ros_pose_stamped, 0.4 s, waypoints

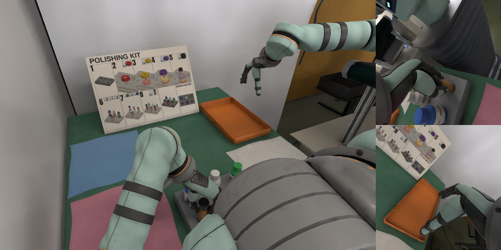R 576 -61 210, 0 0 -100, 100 0 0, 81, tips 13 -10 103, 18 89 104, 3 90 105. L 263 222 76, 0 0 -100, 40 92 0, 17, tips 13 -22 104, 17 -51 105, 4 -52 105. Base. Camera -11 349 532, 78 -25 -58, -30 -95 0
right_pose: {position: {x: 0.5763, y: -0.0612, z: 0.2102}, orientation: {x: -0.707, y: -0.707, z: 0.001, w: 0.000}}
right_gripper: {position: 0.0806}
right_thumb: {thumb_x: 0.0126, thumb_y: -0.0103, thumb_z: 0.1033}
right_index: {index_x: 0.0178, index_y: 0.0890, index_z: 0.1043}
right_middle: {middle_x: 0.0034, middle_y: 0.0896, middle_z: 0.1053}
left_pose: {position: {x: 0.2625, y: 0.2222, z: 0.0765}, orientation: {x: -0.205, y: -0.979, z: 0.001, w: 0.001}}
left_gripper: {position: 0.0169}
left_thumb: {thumb_x: 0.0133, thumb_y: -0.0224, thumb_z: 0.1043}
left_index: {index_x: 0.0175, index_y: -0.0514, index_z: 0.1055}
left_middle: {middle_x: 0.0036, middle_y: -0.0524, middle_z: 0.1053}
base: {forward: 0.0000, left: 0.0000, turn_left: 0.000}

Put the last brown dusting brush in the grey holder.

right_pose: {position: {x: 0.5764, y: -0.0612, z: 0.2101}, orientation: {x: -0.707, y: -0.707, z: 0.001, w: 0.000}}
left_pose: {position: {x: 0.2628, y: 0.2223, z: 0.0648}, orientation: {x: -0.205, y: -0.979, z: 0.000, w: 0.000}}
left_gripper: {position: 0.0018}
left_thumb: {thumb_x: 0.0141, thumb_y: -0.0344, thumb_z: 0.1013}
left_index: {index_x: 0.0170, index_y: -0.0441, index_z: 0.1032}
left_middle: {middle_x: 0.0042, middle_y: -0.0469, middle_z: 0.1031}
